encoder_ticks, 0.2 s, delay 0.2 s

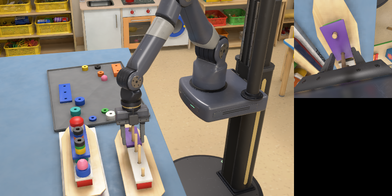R joints -27 46 86 12 44 117, 488 250 84, 2 17 -99, -99 15 0, 53. Torso joints 517. Base. Camera 794 1232 865, -29 -81 -51, -94 34 0
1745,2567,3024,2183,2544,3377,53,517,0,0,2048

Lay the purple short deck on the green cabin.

1746,2569,3021,2187,2548,3375,68,517,0,0,2048
